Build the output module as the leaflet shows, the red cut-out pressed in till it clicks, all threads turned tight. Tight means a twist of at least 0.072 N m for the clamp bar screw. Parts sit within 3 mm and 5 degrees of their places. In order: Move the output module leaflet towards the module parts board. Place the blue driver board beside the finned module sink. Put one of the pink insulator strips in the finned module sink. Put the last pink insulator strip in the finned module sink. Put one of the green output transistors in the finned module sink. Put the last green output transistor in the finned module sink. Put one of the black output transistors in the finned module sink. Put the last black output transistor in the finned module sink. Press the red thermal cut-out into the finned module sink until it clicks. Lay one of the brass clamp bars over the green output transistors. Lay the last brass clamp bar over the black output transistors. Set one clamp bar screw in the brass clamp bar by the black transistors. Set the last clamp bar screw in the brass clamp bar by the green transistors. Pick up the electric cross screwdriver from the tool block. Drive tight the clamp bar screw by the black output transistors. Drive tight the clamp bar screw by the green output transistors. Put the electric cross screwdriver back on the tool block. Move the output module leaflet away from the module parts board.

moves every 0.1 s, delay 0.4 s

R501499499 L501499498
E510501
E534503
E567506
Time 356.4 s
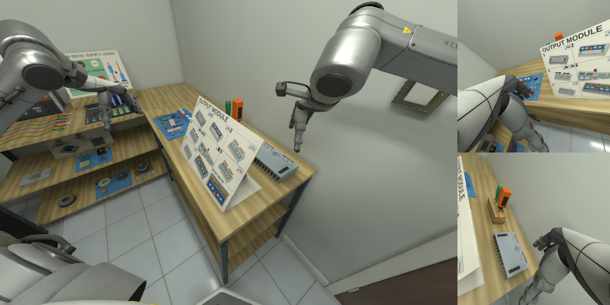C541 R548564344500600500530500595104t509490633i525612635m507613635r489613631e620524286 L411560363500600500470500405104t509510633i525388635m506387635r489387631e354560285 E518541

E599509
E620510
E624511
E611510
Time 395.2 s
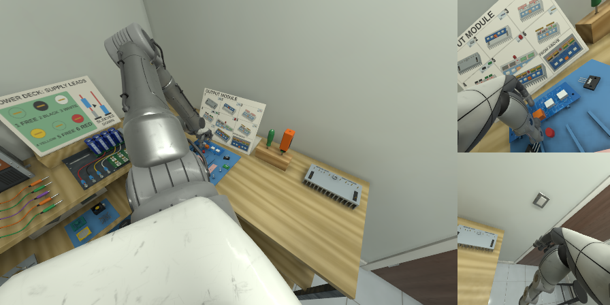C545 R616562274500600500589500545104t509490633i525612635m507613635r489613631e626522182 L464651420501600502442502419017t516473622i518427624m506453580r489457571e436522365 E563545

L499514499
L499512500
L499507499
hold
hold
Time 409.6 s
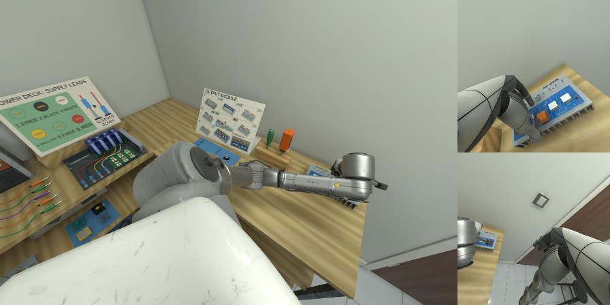C545 R616562274500600500589500545104t509490633i525612635m507613635r489613631e625522183 L615639345500600502444502417017t516472622i518427623m507453580r489456571e518618338 E563545

L490499493500496500500
L478499487500492500500
L465499485500488500500
L456499486500486501500e483515490
L453499491500485501500e481517488
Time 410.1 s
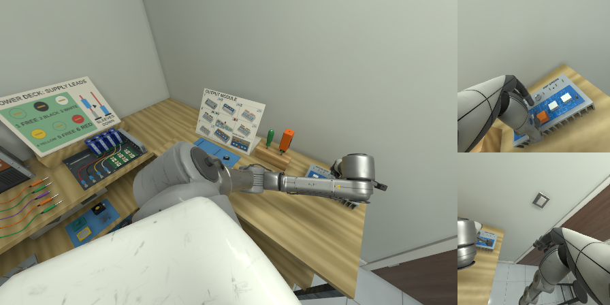C545 R616562274500600500589500545104t509490633i525612635m507613635r489613631e625522183 L615639345500600503444503417017t516472622i518427623m507453580r489456571e518621335 E563545

L454499496500485501500e486531452
L451500501500484502500e490537423
L446502505500483503500e490529424
L445502509501483503500e489518442
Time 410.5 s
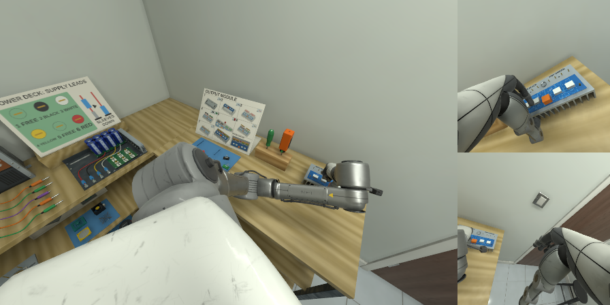C545 R616562274500600500589500545104t509490633i525612635m507613635r489613631e625522183 L601639340500600503458503409017t516472622i518427623m507453580r489456571e512627331 E563545

L445501513501482503500e490512457
L446501516501482502500e490508468
L447501517500483502500e490505476
L447501518500483502500e491503482
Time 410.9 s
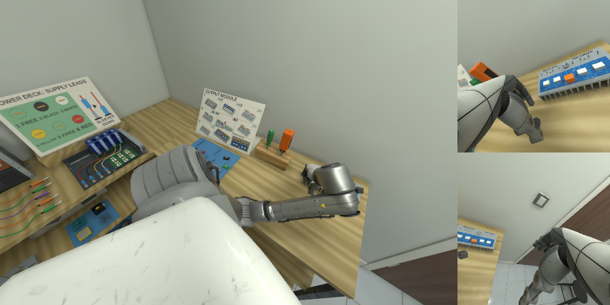C545 R616562275500600500589500545104t509490633i525612635m507613635r489613631e625522183 L581639340499600502480501402017t516472622i518427623m507453580r489456571e505640305 E563545

L448500518500482502500e493503487
L448500518500482502500e494503491
L448500518500483502500e495502494
L447500519500483502500e495501497
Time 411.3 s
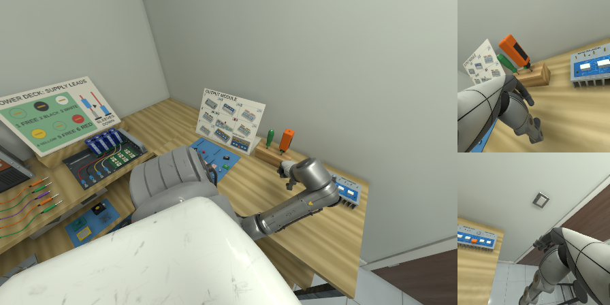C545 R616562275500600500589500545104t509490633i525612635m507613635r489613631e625522183 L558639347497600501505501400017t516472622i518427623m507453580r489456571e500644290 E563545

L447500519500483502500e496501500
L448500518500483502500e497501503
L448500518500483502500e497501506
L448501519500483501500e496500509
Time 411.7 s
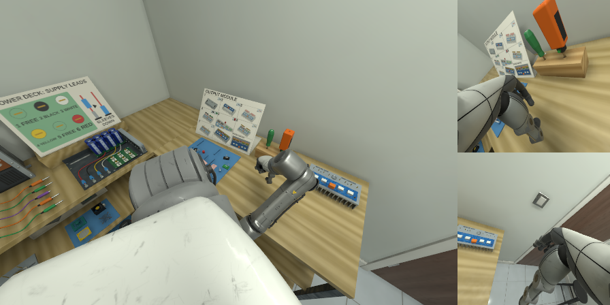C545 R616562275500600500589500545104t509490633i525612635m507613635r489613631e626522183 L536640355495600499530500405017t516472622i518427623m507453580r489456571e497645285 E563545

L448502519500482501500e495500511
L448503518500482501500e493501514
L448505518500483501500e491501516
L449508518500484502500e492501514
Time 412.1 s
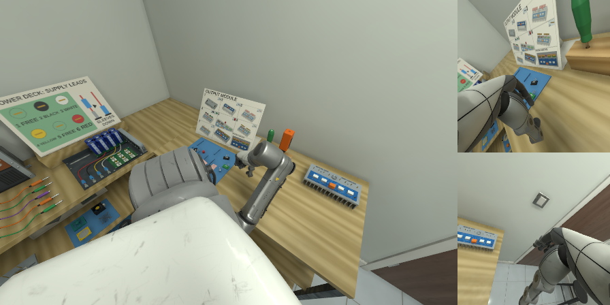C545 R616562275500600500589500545104t509490633i525612635m507613635r489613631e626522183 L514640362494600497553500415017t516472622i518427623m507453580r489456571e495645286 E563545

L451510517500484502500e498499512
L459514513500485501500e501499507
L470518509500488501500
L482519505500492501500
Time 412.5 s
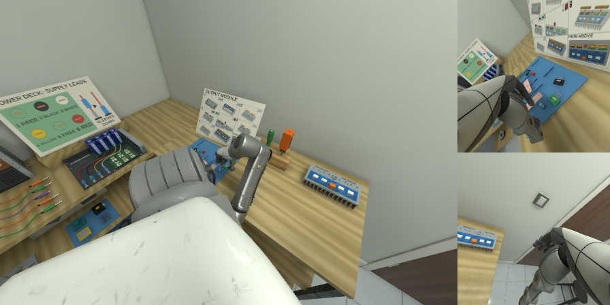C545 R616562275500600500589500545104t509490633i525612635m507613635r489613631e626522183 L492642370495600494573499432017t516472622i518427623m507453580r489456571e492645291 E563545

L492516501e492502495
L498510499501499500500e491502495
hold
hold
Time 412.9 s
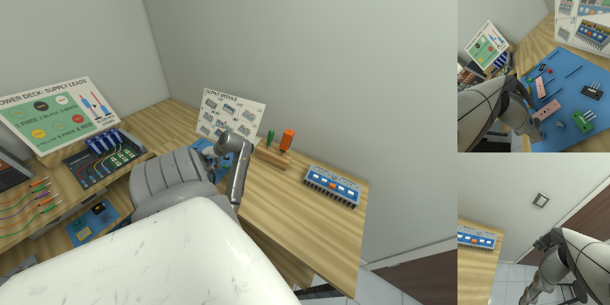C545 R616562275500600500589500545104t509490633i525612635m507613635r489613631e626522183 L475648376496600492586500449017t516472622i518427623m507453580r489456571e491645295 E563545

hold
hold
hold
hold
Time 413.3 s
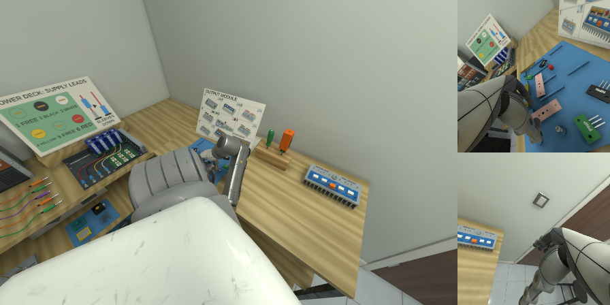C545 R616562275500600500589500545104t509490633i525612635m507613635r489613631e626522183 L473653377496600492587500451017t516472622i518427623m507453580r489456571e488646293 E563545

hold
L500506501499501502500
L500513503499501504500
L500514502e493501496
L499511499500500501500e490501496
L499506498
L499502499
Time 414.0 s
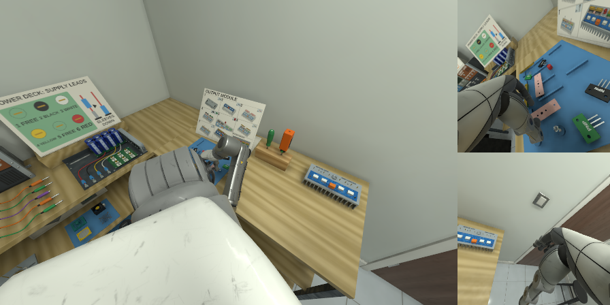C545 R616562275500600500589500545104t509490633i525612635m507613635r489613631e626522183 L473655377493599492587502451017t516472622i518427623m507453580r489456571e488646293 E563545

hold
hold
Lt500498500i500501500
Lt501495500i500505500
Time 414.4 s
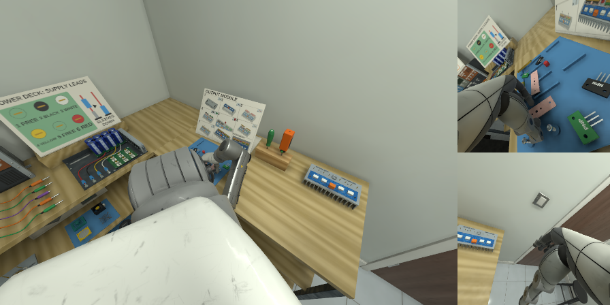C545 R616562275500600500589500545104t509490633i525612635m507613635r489613631e626522183 L473660378492599491587503451017t516472622i518427623m507453580r489456571e485647291 E563545

Lt501495500
Lt501495500i501505500
Lt501495500i501505500
Lt500498499i500502499
Lt500495498i500505498m500500498r500500498
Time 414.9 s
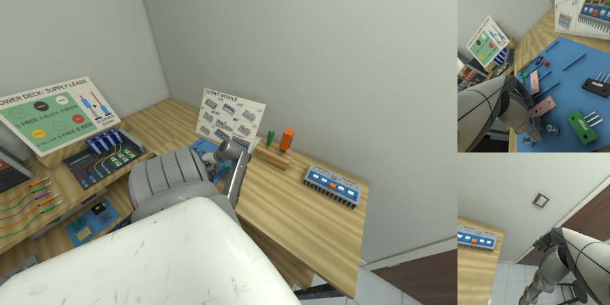C545 R616562275500600500589500545104t509490633i525612635m507613635r489613631e626522183 L473660378492599491587503451012t516469622i518429624m507453580r489456571e485647291 E563545

Li501505497m500500496r500500497
Lt501494498i501506498r500500497
Lm500500497r500500497
Lm500500497r500500497
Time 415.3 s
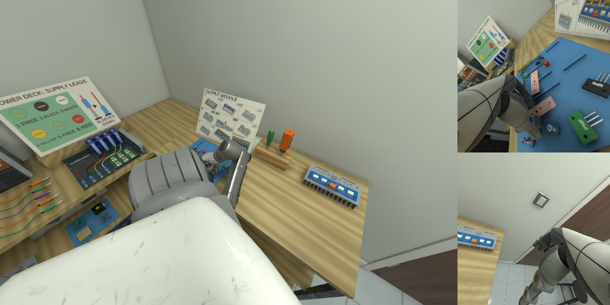C545 R616562275500600500589500545104t509490633i525612635m507613635r489613631e626522183 L473659378492599491587503451010t517468623i518430624m507453580r489456571e485647291 E563545

hold
Lm500500497r500499497
L500498499
L500494499m500500497r500499497
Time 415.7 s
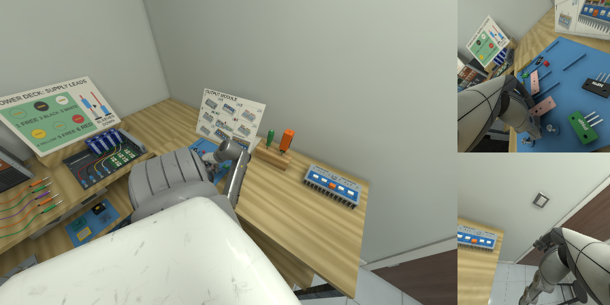C545 R616562275500600500589500545104t509490633i525612635m507613635r489613631e626522183 L473660378492599491587503451010t517468622i518431624m507453575r489456567e485647291 E563545

L499490499
L499487500
L500484499500501500500m500499499r500499499
L504477498500505500500
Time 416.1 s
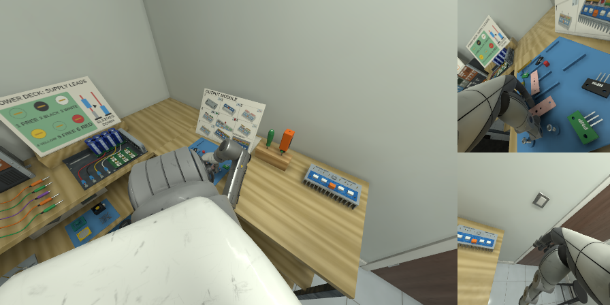C545 R616562275500600500589500545104t509490633i525612635m507613635r489613631e626522183 L473659378492599491587503451010t517468622i518430624m507453572r489455564e485647291 E563545

L510470496501509500500
L522470492501513499500
L534475488501515499500e518498497
L542483486501515499500e515499492
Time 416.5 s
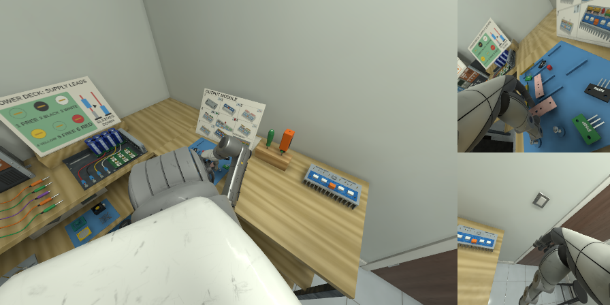C545 R616562275500600500589500545104t509490633i525612635m507613635r489613631e626522183 L473653377491599492586503449010t517468622i518430624m507452570r489454562e485646294 E563545

L546491486501516499500e504500492
L546497485501516498500e498501493
L545499485500515498500e499501494
L546500485500515498500e501500496
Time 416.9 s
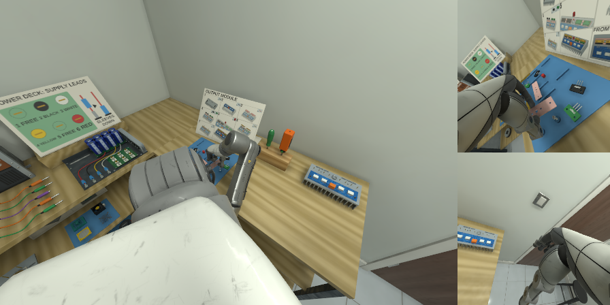C545 R616562275500600500589500545104t509490633i525612635m507613635r489613631e626522183 L485642374491599495574503433011t517468622i518430624m507452570r489454562e489646294 E563545

L547500485500516498500e502500497
L547500485500516498500e503500498
L546500486500516497500e505499499
L546501486500516497500e505499503
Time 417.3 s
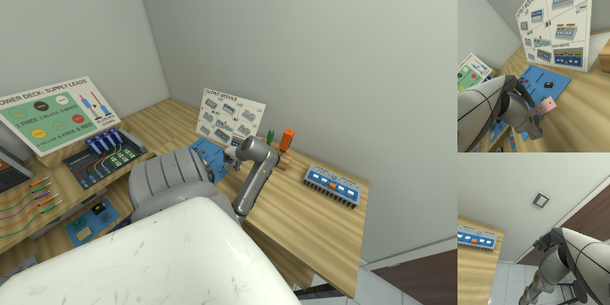C545 R616562275500600500589500545104t509490633i525612635m507613635r489613631e626522183 L505640368491600499557504418011t517468622i518430624m507452570r489454562e490646291 E563545

L546501485500516497500e508499503
L546500486500516498500e513498501
L547500487500516498500e516496500
L548500489499515497500e517495501
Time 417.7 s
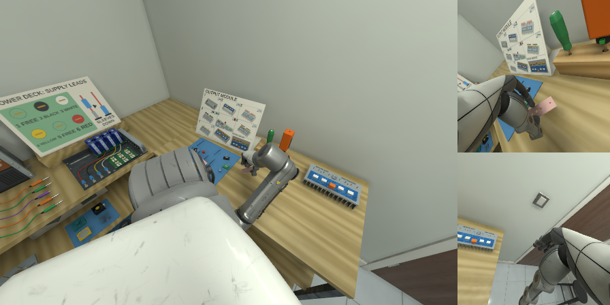C545 R616562275500600500589500545104t509490633i525612635m507613635r489613631e626522183 L525640362494600501536503407011t517468622i518430624m507452570r489454562e491646290 E563545

L548500491499515497500e514495511
L548500493500516497500e511496519
L547500496500516498500e514495518
L548500498499516498500e518492514
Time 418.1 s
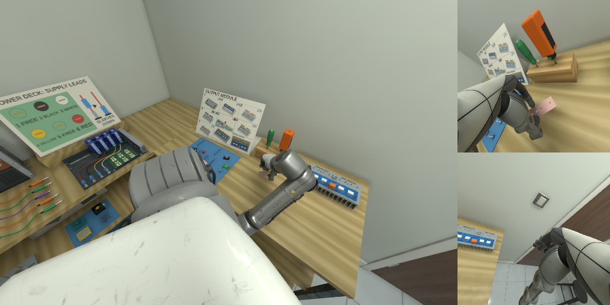C545 R616562275500600500589500545104t509490633i525612635m507613635r489613631e626522183 L546640357496600503513503401011t517468622i518430624m507452570r489454562e495645290 E563545

L549499501499516497500
L548500506499516497500
L547500510499516497500
L546499514499516497500e516488530
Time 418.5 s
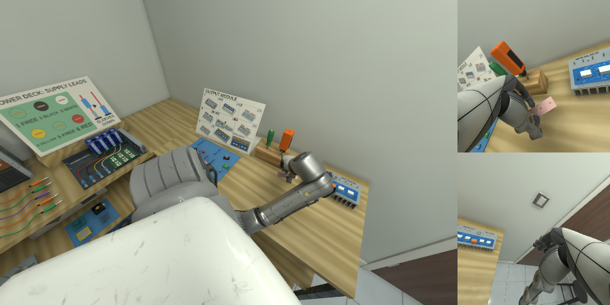C545 R616562275500600500589500545104t509490633i525612635m507613635r489613631e626522183 L567640354498600503490503401010t517468622i518430624m507452570r489454562e501643296 E563545

L545499518500516497500e508484547
L543501521499515497500e507481548
L540502522499514497500e512480536
L535503519499513497500
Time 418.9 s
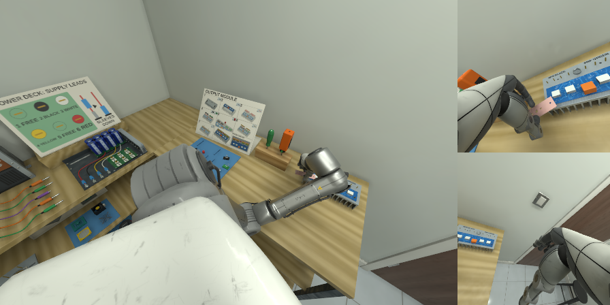C545 R616562275500600500589500545104t509490633i525612635m507613635r489613631e625522183 L588641357501600501466502406010t517468622i518430624m507452570r489454562e510639302 E563545

L529505515499511497500
L517509508499506498500
L505511504
L500507501
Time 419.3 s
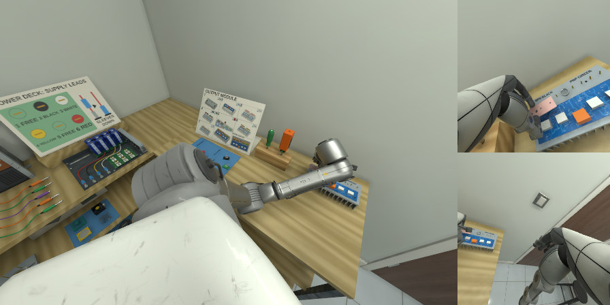C545 R616562274500600500589500545104t509490633i525612635m507613635r489613631e625522183 L606641365503600500446502416010t517468622i518430624m507452570r489454562e515631319 E563545

L499502500500500499500
hold
hold
L499499500
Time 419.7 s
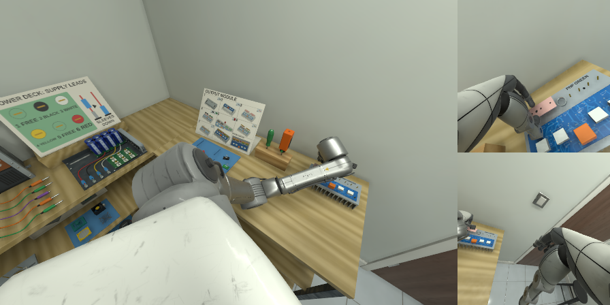C545 R616562274500600500589500545104t509490633i525612635m507613635r489613631e625522183 L613645368504600499440501420010t517468622i518430624m507452570r489454562e517628323 E563545

hold
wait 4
L499500500501500498500
L499502500502500497500
L498503500501500498500
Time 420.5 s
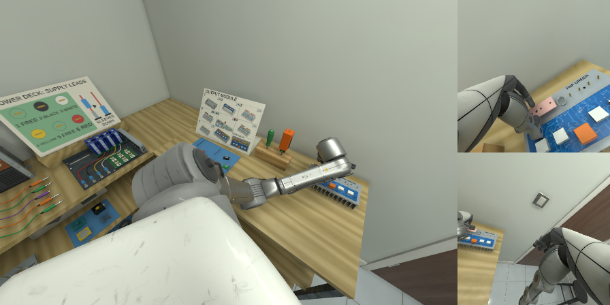C545 R616562274500600500589500545104t509490633i525612635m507613635r489613631e625522183 L613646368505600499440502420010t517468622i518430624m507452570r489454562e517628323 E563545

L499503500t501495499i501507497
L499502500
L499502499
L499502499
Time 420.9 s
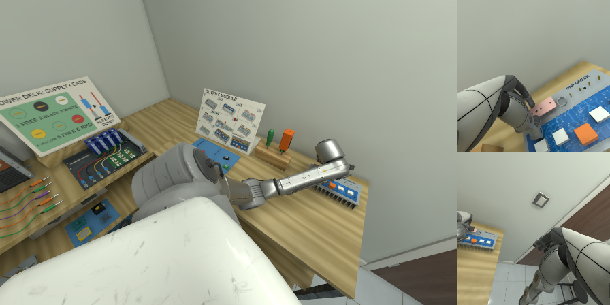C545 R616562274500600500589500545104t509490633i525612635m507613635r489613631e625522183 L613646368507600500440505420010t517468622i518430624m507452570r489454562e516629322 E563545

L500501499
L500501499
L499502499
L499503499
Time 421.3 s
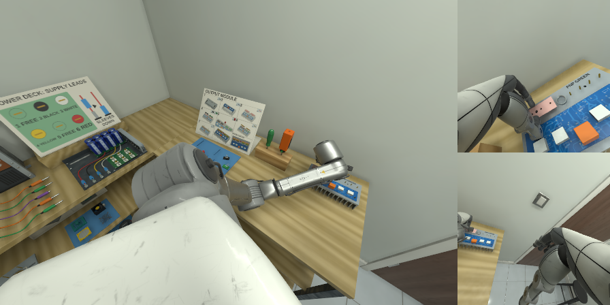C545 R616562274500600500589500545104t509490633i525612635m507613635r489613631e625522183 L613648369508600500440505420011t517468623i518431624m507452570r489454562e515630322 E563545

L499503499
hold
hold
Lt501496499i501505498
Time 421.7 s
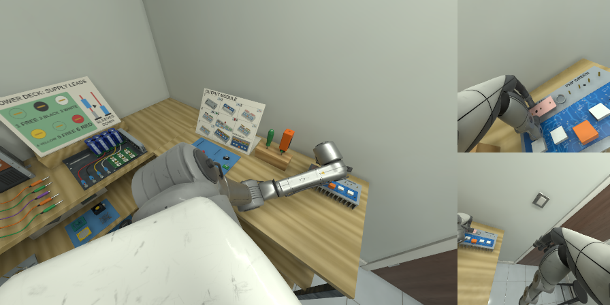C545 R616562274500600500589500545104t509490633i525612635m507613635r489613631e625522183 L613649369508600500440505420011t517468623i518431624m507452570r489454562e515630322 E563545

Lt500499500i500502500
Lt500501500i500499500
hold
Lt500502500i500499500
Lt500503500i500498500
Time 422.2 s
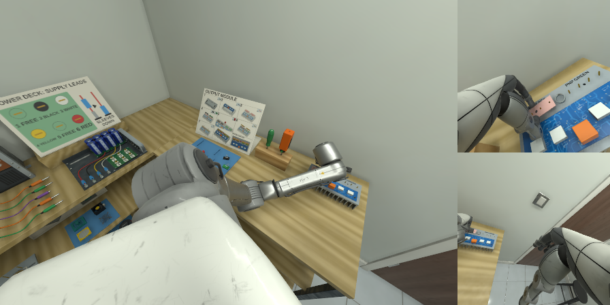C545 R616562274500600500589500545104t509490633i525612635m507613635r489613631e625522183 L613650369508600500440504420011t517468623i518431624m507452570r489454562e515630322 E563545

Lt499505500i499496500
Lt499507500
Lt499508500
Lt499508501
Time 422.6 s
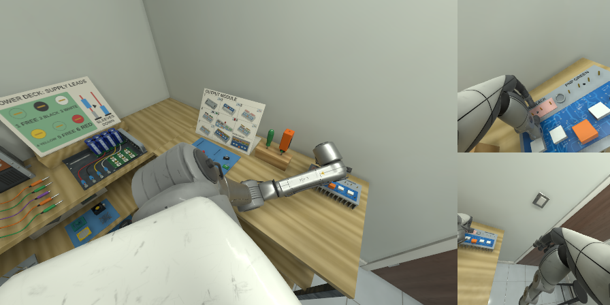C545 R616562274500600500589500545104t509490633i525612635m507613635r489613631e625522183 L613650369507600500440504420011t517468623i518430624m507452570r489454562e515630322 E563545

Lt499508501
L499500499
hold
hold
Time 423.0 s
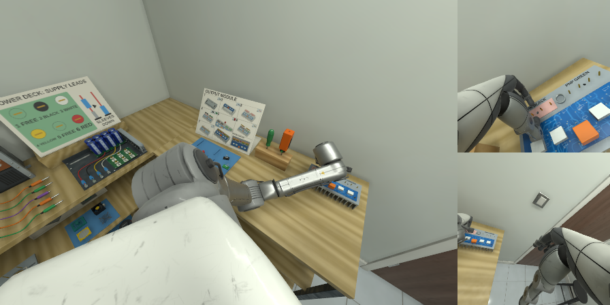C545 R616562274500600500589500545104t509490633i525612635m507613635r489613631e625522183 L613650369507600500440504420016t516471622i517426624m507452570r489454562e515630322 E563545

L499498499
L498489499t500502500
L495479497
L481477491t500497500m500501504r500501503
L464483484500501500500t501496500m500500506r500501506
L454490479500502501500m500500507r500502507e468516493
